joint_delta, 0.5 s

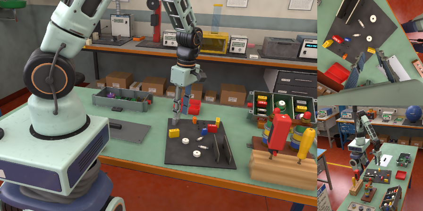R joints 57 29 20 116 -13 38 -93, 364 -274 135, 1 2 -100, -90 44 0, 40. Torso joints 445. Base. Camera -426 -371 555, 87 20 -45, 24 -97 3

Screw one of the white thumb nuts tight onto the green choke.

R518574473495450435443500 B500500500
